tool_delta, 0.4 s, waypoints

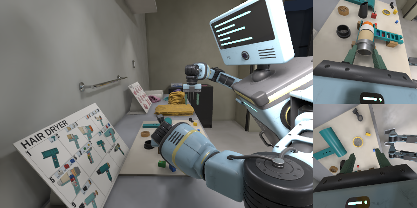R 219 243 995, 0 100 0, 98 0 -22, 60. L 30 339 642, 7 57 82, 100 -1 -8, 46. Base. Camera 424, -1 23 97, 100 5 0

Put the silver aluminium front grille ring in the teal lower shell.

R500500500 L494500507500500500495 B500500500
